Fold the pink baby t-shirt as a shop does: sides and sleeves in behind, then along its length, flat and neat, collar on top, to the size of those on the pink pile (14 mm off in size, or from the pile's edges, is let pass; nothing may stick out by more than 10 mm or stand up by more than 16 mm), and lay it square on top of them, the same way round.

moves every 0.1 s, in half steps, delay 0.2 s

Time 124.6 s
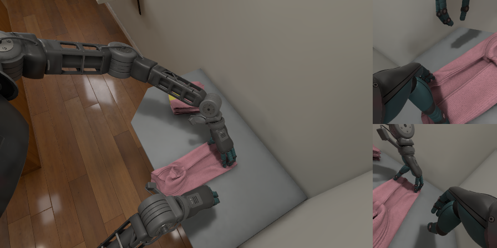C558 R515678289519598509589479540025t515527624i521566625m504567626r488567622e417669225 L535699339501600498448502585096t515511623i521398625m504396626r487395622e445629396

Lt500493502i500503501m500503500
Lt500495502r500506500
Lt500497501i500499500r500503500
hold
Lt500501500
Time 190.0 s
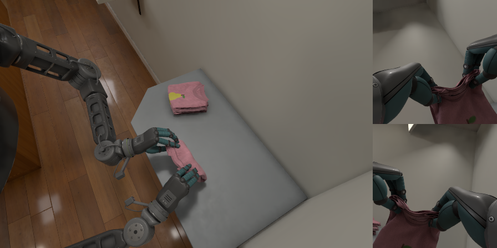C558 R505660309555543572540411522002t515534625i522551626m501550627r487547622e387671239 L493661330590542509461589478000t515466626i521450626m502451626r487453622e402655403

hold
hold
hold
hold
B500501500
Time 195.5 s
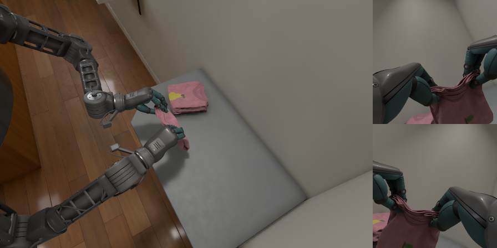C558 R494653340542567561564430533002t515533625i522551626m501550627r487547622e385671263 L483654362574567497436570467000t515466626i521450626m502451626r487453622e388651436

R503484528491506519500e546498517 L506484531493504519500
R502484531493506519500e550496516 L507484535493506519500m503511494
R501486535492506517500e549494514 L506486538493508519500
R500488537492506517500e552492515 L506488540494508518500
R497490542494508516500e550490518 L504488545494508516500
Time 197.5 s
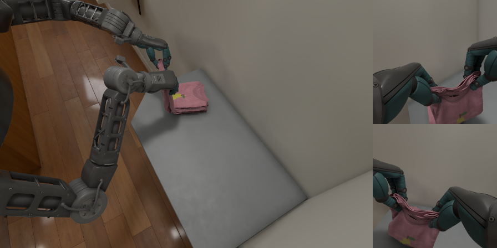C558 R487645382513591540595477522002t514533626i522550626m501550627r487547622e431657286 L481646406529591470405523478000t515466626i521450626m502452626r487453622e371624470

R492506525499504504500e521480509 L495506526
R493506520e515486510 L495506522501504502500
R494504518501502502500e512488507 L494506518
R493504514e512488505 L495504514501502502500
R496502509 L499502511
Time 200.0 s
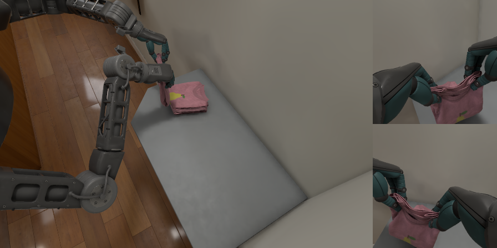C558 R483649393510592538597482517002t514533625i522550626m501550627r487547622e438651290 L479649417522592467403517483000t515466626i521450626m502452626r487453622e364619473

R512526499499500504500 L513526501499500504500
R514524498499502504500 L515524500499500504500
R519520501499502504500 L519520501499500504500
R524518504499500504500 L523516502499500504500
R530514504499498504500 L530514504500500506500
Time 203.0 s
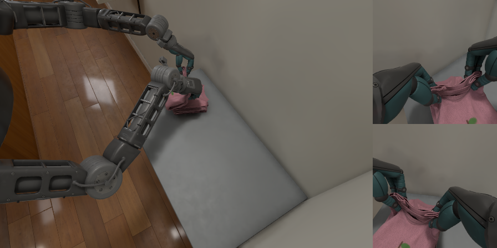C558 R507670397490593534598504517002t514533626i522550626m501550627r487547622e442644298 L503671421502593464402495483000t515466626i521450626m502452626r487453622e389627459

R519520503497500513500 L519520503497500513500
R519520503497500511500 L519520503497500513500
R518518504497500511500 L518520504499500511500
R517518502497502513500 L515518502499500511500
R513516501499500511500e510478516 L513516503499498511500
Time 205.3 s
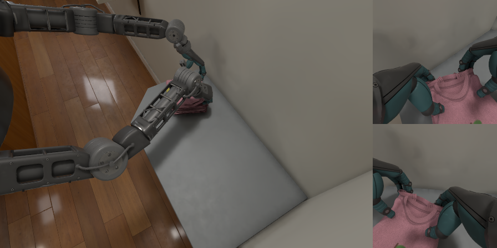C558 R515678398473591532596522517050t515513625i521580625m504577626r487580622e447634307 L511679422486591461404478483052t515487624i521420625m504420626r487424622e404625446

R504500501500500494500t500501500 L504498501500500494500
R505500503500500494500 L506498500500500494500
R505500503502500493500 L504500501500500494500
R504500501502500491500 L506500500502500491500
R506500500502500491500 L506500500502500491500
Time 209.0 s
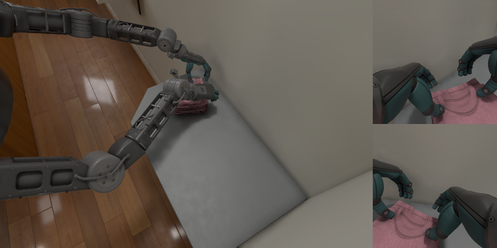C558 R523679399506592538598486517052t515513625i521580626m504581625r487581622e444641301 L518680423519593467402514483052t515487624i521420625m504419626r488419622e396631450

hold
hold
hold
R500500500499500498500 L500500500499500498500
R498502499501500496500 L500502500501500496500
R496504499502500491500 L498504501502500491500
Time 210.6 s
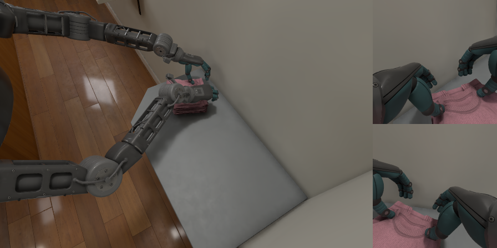C558 R523680399519590540595473516052t515514625i521580626m504581625r487581622e442644298 L519681424531590469405527484052t515487624i521420625m504419626r488419622e392634451

R511504501 L509502502
R511506501t499500499 L511502501
R511506501t498501499 L511502501t498500500
R510504499 L509502502
Rt498502500 L506500500
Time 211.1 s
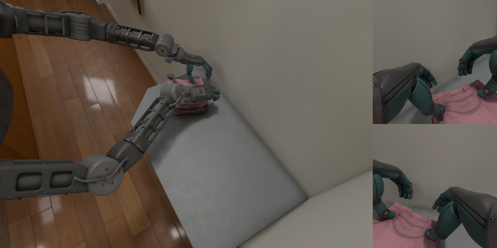C558 R525680400519590540595473517054t516512624i521580626m504581625r487581622e443643299 L521681424531590469405527484052t516487624i521420625m504419626r488419622e394634450

R504502499t498503500
hold
Lt498499500
Rt498503501
Lt499498500
L500502500
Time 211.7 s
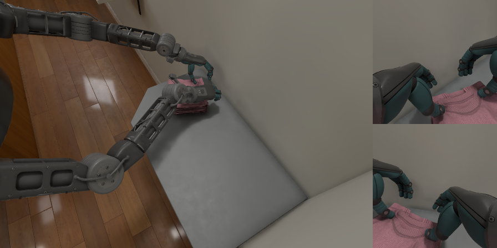C558 R526680400519590540595473516052t515513624i521580626m504581625r487581622e443642300 L522681424531590469405527484053t515488624i521420625m504419626r488419622e395633449

Rt497502500
hold
hold
Lt499498500
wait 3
R504504499t498501499 L502500499
R506504498499500498500 L504500501501500498500
R506502500 L506500500
R508502500499500496500 L506500500
R508502500 L508500500499500496500
R508502500t499502500 L508500500
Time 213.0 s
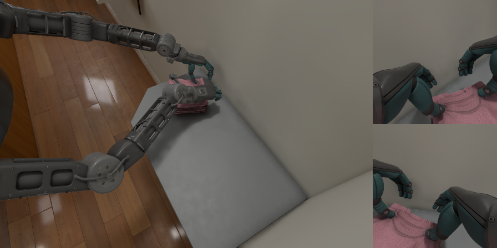C558 R527680400519590540595472517053t515513624i521580626m504581625r487581622e443642300 L523681424532590469405528484052t515486624i521420625m504419626r488419622e395633448

R508502500501500498500 L506500500501500498500
R508502500 L507500502501500498500
R508502500 L507500502
R508500500499502496500 L506500500
L504500501501500498500
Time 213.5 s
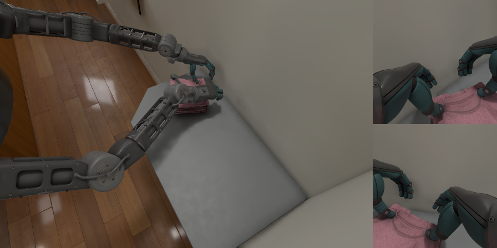C558 R528680400521589540594470517052t515513624i521580626m504581625r487581622e444642301 L524681425533589469406530484052t515486624i521420625m504419626r488419622e396633447

R502502499 L502500499
hold
L502500499
Lt499500500
Rt500501500
hold
Rt500501501
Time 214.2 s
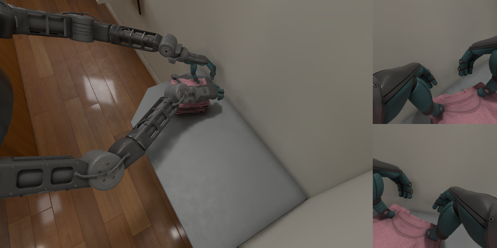C558 R530680400523589540594469516052t515514625i521580626m504581625r487581622e444641302 L525680425534589470406531484052t515486624i521420625m504419626r488419622e397633447

hold
hold
hold
hold
hold
Rt499500499 Lt500500501
Lt501500500
Lt501500500
Lt500500499
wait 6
Lt500500501
hold
hold
Rt499500501
hold
hold
hold
Lt500499499
hold
Rt499500499
hold
hold
hold
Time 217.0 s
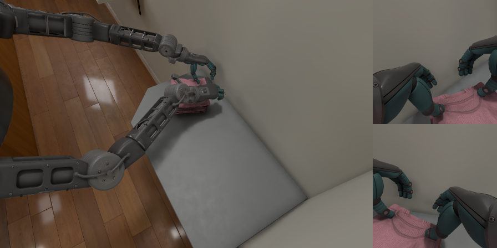C558 R530680400522589540594469516052t515513625i521580626m504581625r487581622e444641302 L525681425534589470406531484052t515486624i521420625m504419626r488419622e397633447

Lt499500500
hold
hold
hold
Lt500500501
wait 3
Rt500500501
hold
hold
R500500500 L500498500t500500499e502494506
R500496500 L500494500
R500490500501500502500 L500488500498500501500
R500482500t499500499 L500484500499500502500
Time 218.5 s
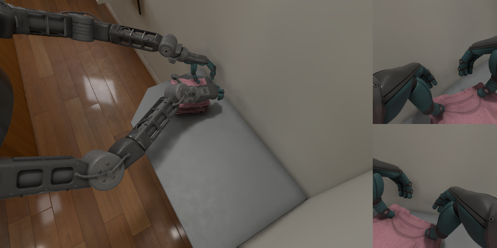C558 R530679400522589540594469516052t515514625i521580626m504581625r487581622e444641302 L525680425534589470406531484052t515486624i521420625m504419626r488419622e397633447

R500476500499500504500 L500476500499500504500
R498470501499498504500 L498472501499500504500
R496468499500500506500t501500500 L494470500500500506500
R491470498498500509500 L489470499498500509500
R482470496497500511500 L481470499497500513500
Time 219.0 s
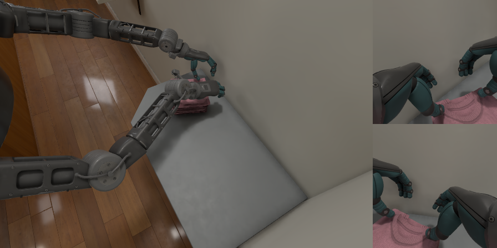C558 R529675400520590540595472516052t514514624i521580626m504581625r487581622e445640301 L525675425532589469406528484052t515487624i521420625m504419626r488419622e397631449

R475470492497500513500 L475472500498500515500
R468474490498500515500e507496481 L467472501498500515500
R464478489498500517500 L463474500498500515500
R463476487498500517500 L461476500498500515500
R463476485498500515500 L461478500496500516500
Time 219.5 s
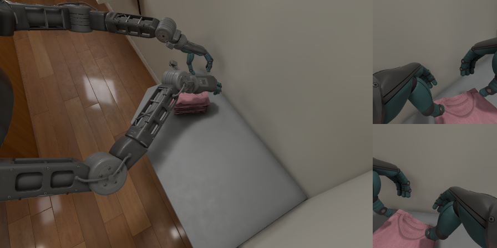C558 R523667398509592538597484517052t515514624i521580626m504581625r487581622e447639299 L518667425521592467403516483052t515487624i521420625m504419626r488419622e395627453

R465476485496500516500 L461478502496500516500
R469476484496500516500 L464476505498500515500
R471476485498498515500 L467474507498502515500
R473478482497500513500 L469476506497502513500
R475480484497500511500 L472480505497500511500
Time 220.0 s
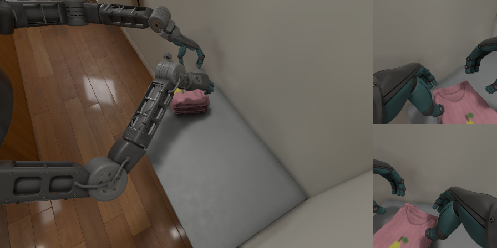C558 R513660394496593536599498517052t515514624i521580626m504581625r487581622e448639295 L507661425508593465402502483052t515487624i521420625m504419626r488419622e391623459

R479484485499500511500 L477484506499500511500
R485486490500500508500 L481486505498500509500
R489490490500500506500 L485490506500500506500
R492494494 L489494505499500504500
R495496495499500502500 L494496502
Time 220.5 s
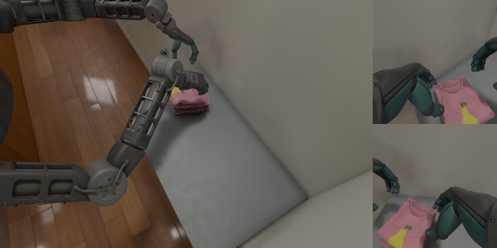C558 R507655390488593535598507517052t515514624i521580626m504581625r487581622e448639293 L501656427500593463402493483052t515487624i521420625m504419626r488419622e389620462

hold
hold
hold
R496500501 L498500499
R492502502 L495502497
R488506501 L488504495e492492508
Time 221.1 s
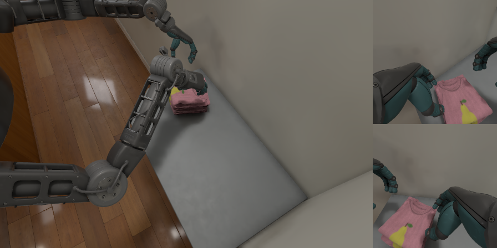C558 R506655389486593534598509517052t515514624i521580626m504581625r487581622e448639292 L499656427498593463402492483052t515487624i521420625m504419626r488419622e388620463

R482508503 L483508492e488496509
R476508502 L479510491
R472512503 L476514486502500499500
R468518502498500499500 L471518485
R466520503 L469522485
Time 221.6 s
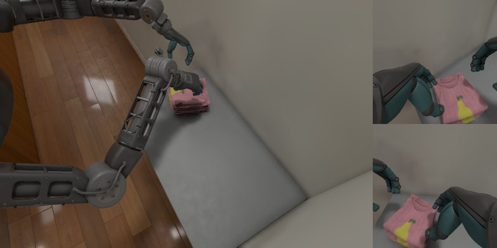C558 R502656390486593534598508517052t515514624i521580626m504581625r487581622e447641292 L496657425499593464402492483052t515487624i521420625m504419626r488419622e385620464

R466522505499500498500e491512490 L471524485502500499500
R468524504499500498500 L473524484
R472526503 L476526486501500498500
R472526505499498498500 L476528488
R473528507501500496500 L478528489501500496500
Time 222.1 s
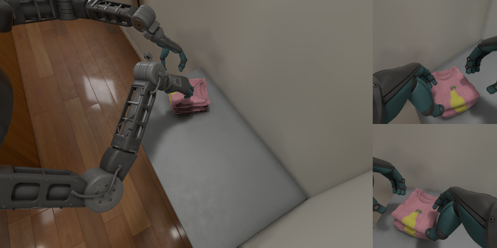C558 R493662391488594533598507517052t515514624i521580626m504581625r487581622e444645289 L488663421499594465402493483052t515487624i521420625m504419626r488419622e380622467

R477528506501500496500 L482530488
R478532504500500494500 L483532490501502496500
R481532505500500494500 L485532491500502494500
R483532505500500494500 L490532492500500494500
R488528503501500496500 L492530494501500496500
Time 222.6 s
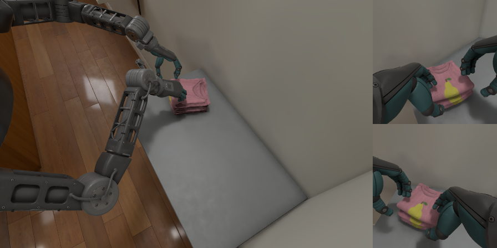C558 R487670392492594533599502517052t515514624i521580626m504581625r487581622e440649288 L483671418503594466401497483052t515487624i521420625m504419626r488419622e374625468

R494526502 L497528495
R498524501 L499524498499500498500
R500520500 L500520500
R500518500 L498518501
R499516498 L498514501
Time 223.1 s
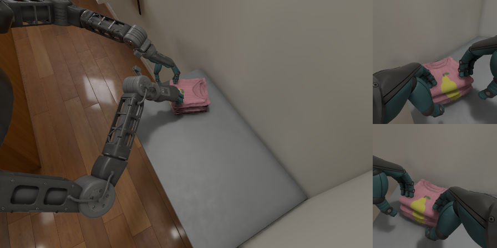C558 R485677393494594534599500517052t515514624i521580626m504581625r487581622e437652287 L482678417506594466401500483052t515487624i521420625m504419626r488419622e372628467

R498512501 L500512500
R500510500 L500510500
R500506500 L500508500
hold
R500502500
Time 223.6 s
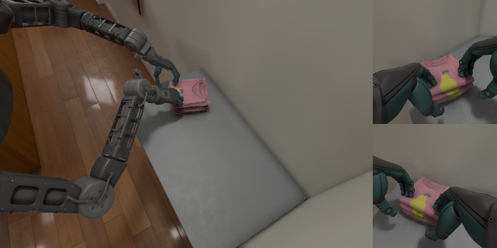C558 R485680393494594534599500517052t515514624i521580626m504580625r487581622e436653286 L482681417506594466401500483052t515487624i521420625m504419625r488419622e371629466

hold
Rm500500501
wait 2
L500504500
R500504500
L498504501
R498504499m500501500 L498504501
R498504499
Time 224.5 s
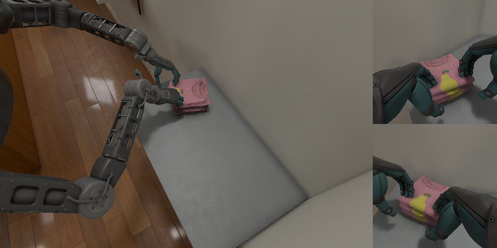C558 R485681393494594534599500517051t515514624i521580626m504580626r487581622e436653286 L482682417506594466401501483052t515487624i521420625m504420625r488419622e371629466

L498504499r499500500
Rm500501500 L496504499
L491504498
L491504498
L491504498
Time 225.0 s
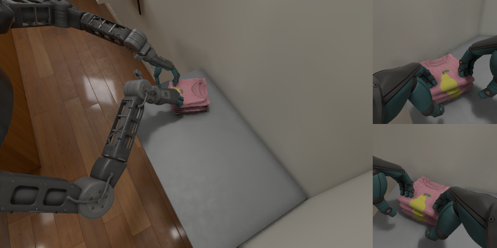C558 R485681393495594534599500517052t515514624i521580626m504580625r487581622e436653286 L482682417506594466401501483052t515487624i521420625m504419625r487419622e371629466

L491502498m500501500
L491502498r501500500
L493504498m500502500
hold
Rm499502501 Lm500503500
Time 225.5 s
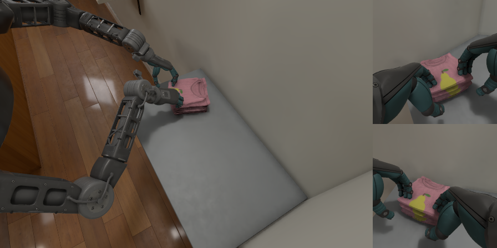C558 R485681393494594534599500517052t515514624i521580626m504580625r487581622e436653286 L480682417506594466401501483053t515487624i521420625m504418625r487419622e370629467

hold
hold
hold
Rr500501500 Lm499503499r499501500
hold
Lm499503500
Rm500501500 Lr500501500
hold
hold
hold
hold
Rm500501501 Lm500502500
Rr500500499
hold
Lm501502500
Rr500500501
Lr501500500
hold
hold
hold
Lm499502500
Rm500502500
Lr499501500
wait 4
Rm499501501
hold
hold
Lm500501500r500500501
Rr500500499
Lr500499500
Lr500500499
hold
Rr500500501
Rm500501500
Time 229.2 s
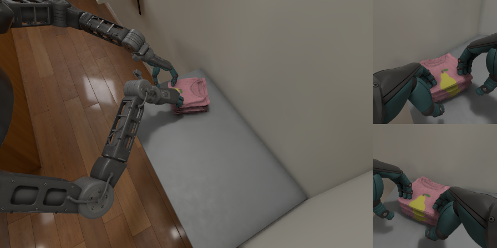C558 R485681393495594534599500517052t515514624i521580626m504580625r487581621e436653286 L480682417506594466401501483052t515487624i521420625m504420625r487419621e369629467

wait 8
Rm500501501
Lr500500501
Lm500501501
hold
hold
hold
Lr500500499
hold
hold
Rr500500499
Lm500500499
Lr500501500
hold
Rm500502500r500500501 L499502498
hold
L502502499
L504502499
R500502500m499501500 L506500500m499501501r500500501
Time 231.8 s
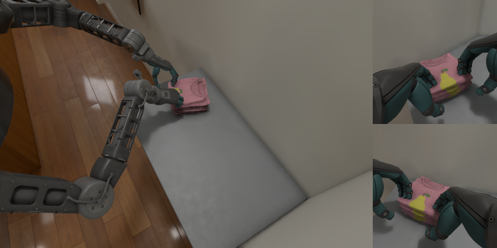C558 R485681393495594534599500517052t515514624i521580626m504581625r487581622e436653286 L480682417506594466401501483052t515487624i521420625m504420625r488419621e369629467

L506500500m499500501
L506500500
L506500500m500497501
R500500500 L508500500
Rm500500501 Lm500496501
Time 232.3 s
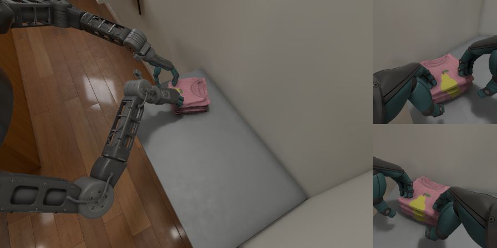C558 R485681393494594534599500517052t515514624i521580626m504581625r487581622e436653286 L481682417506594466401500483050t515486624i521420625m504422625r488420622e371629467

L504502499m500496501r500499499
L502502499m500496501
hold
hold
Lm500496500
L500500500
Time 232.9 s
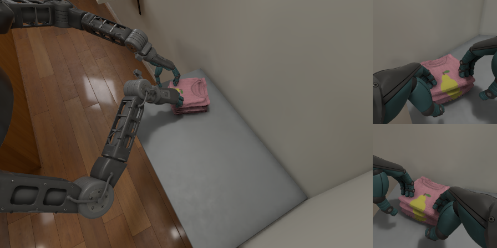C558 R485681393494594534599500517052t515514624i521580626m504580625r488581622e436653286 L482682417506594466401500483051t515486624i521420625m504420625r488419621e372629466

R500498500 L500498500m500496500
R500492500 L500492500
R500484500 L500484500m500497501
R500476500e510490499 L502478499e503486505
R500470500 L502470499m500501500
R502466499 L502466501m500503499
R502464499 L501466502
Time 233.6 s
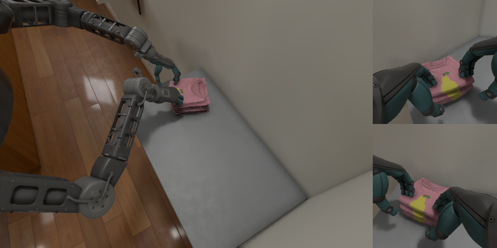C558 R485678393494594533599500517052t515514624i521580626m504581626r487581622e437652287 L482680417506594466401500483053t515486624i521420625m504417626r488419621e372628467

R504464501 L502466501
R512466499 L507466504501500502500m500501500
R517470495501500502500 L513468509
R525470493501500504500 L520468513499500502500
R533472491500500506500 L525470516497500505500
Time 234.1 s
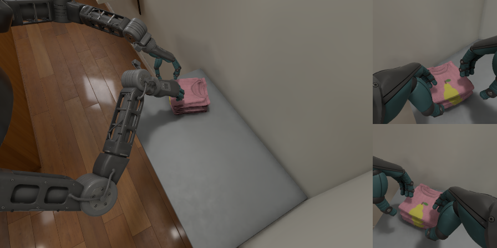C558 R486669393494594534599500517052t515514624i521580626m504581626r487581622e439650288 L483670418505594466401500483052t515486624i521420625m504419625r488419621e373625468

R539474490500500506500 L530472521497500505500
R544476488 L533476524497500505500
R544482488501500504500 L533480524499500504500
R543486489500500506500 L531484525500500506500
R537490490500500506500 L528486521499500504500
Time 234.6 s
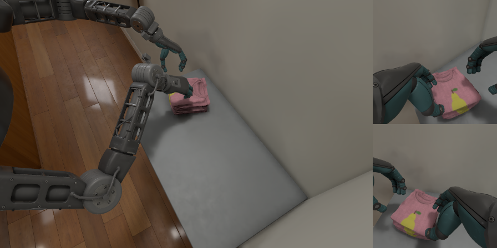C558 R494661390490594534598504517052t515514624i521580626m504581626r487581622e443645289 L490663423502593464401496483052t515486624i521420625m504420625r488419621e379622467

R531492492 L524490519499498502500
R519496495501500502500 L515496510499498502500
R511498495 L508500506
hold
hold
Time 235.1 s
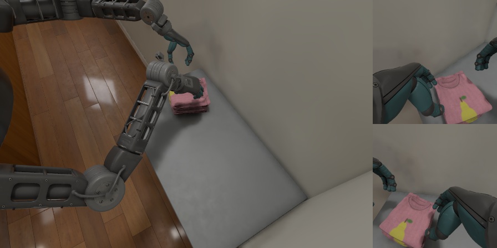C558 R503659388486593534598508517052t515514624i521580626m504581626r487581622e446642290 L496659427499593463402492483052t515486624i521420625m504420625r488419621e385621464

hold
R501502502t500492500i500508500m500508500r500508500e505496497 Lt500509500i500491500m500492500r500492500
R501504504t500483500i500516500m500516500r500516500 L501504498t500517500i500484500m500483500r500485500
R500508506499500498500r500515500 L502508493501500498500i500485500m500485500
R498512509501500496500 L504512491501502496500t500509500i500492500r500492500
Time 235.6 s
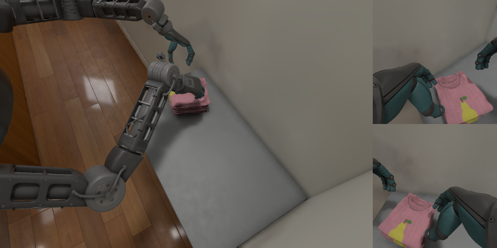C558 R504659388486593534598508517061t515510624i521585626m504585626r487585622e447641289 L497660428498593463402491483061t515491624i521415625m504415625r488414621e385621464

R497518513500500494500 L503516489502502493500r500497500
R498520515500500492500 L505520486502500493500
R498522517500500492500 L506524484502500493500e498506499
R499524519502500491500 L508526483502500491500
R499526519502500491500 L506526484502500491500
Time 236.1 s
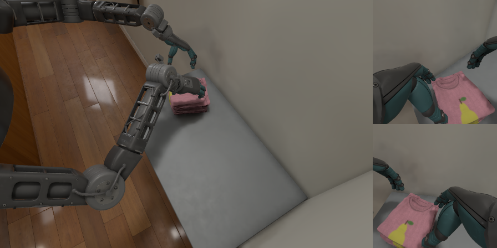C558 R504663391491594534598503517085t515497624i521596626m504597626r487597622e446642290 L498664425502594465401496483085t515504624i521403625m504403625r487403621e385623463

R498524517500500492500 L504526484502500491500
R498524515500500494500 L505526486502500493500
R499522513500500494500 L505524488503500495500
R500522508 L504522491501498496500
R500522506501500496500 L502522493
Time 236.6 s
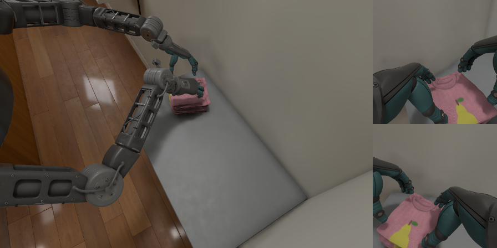C558 R504668395497594534598497517085t515496624i521596626m504597626r487597622e444644293 L500670421509594466401503483085t515504624i521403625m504403625r487403621e385626462

R499522504 L501522496501500498500
R499520502 L501520498
R500518500 L500520500
R500520500 L501520502
R500520500 L501520502
